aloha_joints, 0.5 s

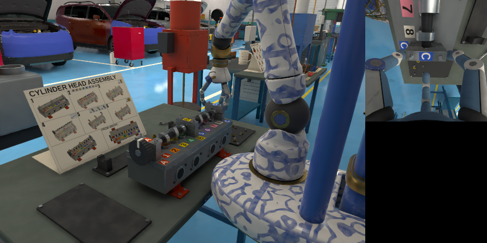R joints 3 14 -37 114 9 54 -15, 378 -228 183, 0 -2 -100, 88 -47 1, 73, tips 0 -52 147, 43 27 147, -26 15 144. Torso joints 511. Base. Camera -86 712 507, 52 -77 -37, -82 -57 2
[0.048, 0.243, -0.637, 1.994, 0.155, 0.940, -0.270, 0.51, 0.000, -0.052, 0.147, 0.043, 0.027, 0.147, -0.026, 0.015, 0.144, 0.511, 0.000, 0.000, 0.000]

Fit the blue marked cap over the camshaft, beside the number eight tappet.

[0.058, 0.254, -0.635, 1.993, 0.165, 0.933, -0.283, 0.41, 0.000, -0.048, 0.147, 0.040, 0.022, 0.147, -0.026, 0.015, 0.144, 0.511, 0.000, 0.000, 0.000]
